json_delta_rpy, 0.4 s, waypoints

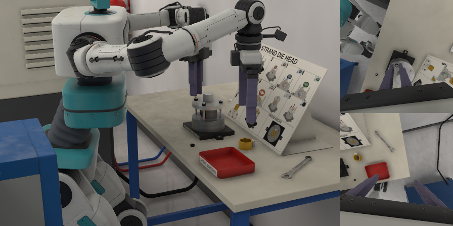R 479 -345 225, 0 0 -100, 0 -100 0, 128. L 372 109 140, 0 -1 -100, 63 78 0, 19. Base. Camera 255 -1767 706, 1 95 -32, 100 -2 -2

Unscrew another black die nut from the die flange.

{"right": {"position": {"x": 0.1, "y": 0.1, "z": 0.0}}, "left": {"position": {"x": 0.2, "y": 0.3, "z": -19.1}, "rotation": {"roll": 0.0, "pitch": 0.0, "yaw": -0.3}}, "base": {"forward": -0.3, "left": 0.0, "turn_left": 0.0}}
